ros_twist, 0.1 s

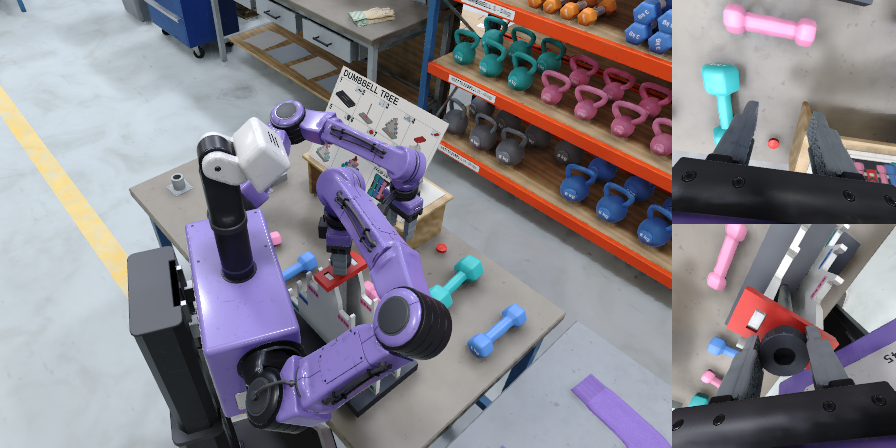R 272 40 328, 1 0 -100, -44 -90 0, 45. L 475 179 232, 1 0 -100, -37 93 0, 52. Base. Camera 37 -690 1181, 21 69 -70, 95 -30 -1

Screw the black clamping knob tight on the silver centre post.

right_twist: {linear: {x: -0.008, y: 0.003, z: 0.000}, angular: {x: 0.00, y: 0.00, z: 0.00}}
right_gripper: {position: 0.055}
left_twist: {linear: {x: 0.000, y: 0.000, z: 0.000}, angular: {x: 0.00, y: 0.00, z: 0.00}}
left_gripper: {position: 0.052}
cmd_vel: {linear: {x: 0.000, y: 0.000}, angular: {z: 0.00}}
